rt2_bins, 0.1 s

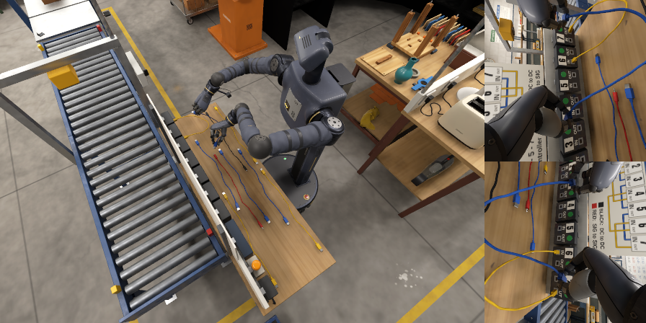R 549 -292 171, 56 -32 -77, 52 85 3, 1, tips 16 36 124, 16 58 125, 7 45 63, -10 43 56, -22 42 51. L 514 -40 183, 42 51 -75, -77 63 -1, 2, tips 15 -36 125, 15 -61 126, 7 -45 63, -10 -43 56, -22 -41 51. Base. Camera 629 674 1227, -16 -46 -87, -93 37 -2

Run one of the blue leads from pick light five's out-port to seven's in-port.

0 134 123 123 128 129 142 255 128 128 128 128 128 128 128 128 128 128 128 128 128 128 128 134 113 122 128 128 114 255 128 128 128 128 128 128 128 128 128 128 128 128 128 128 128 128 128 128
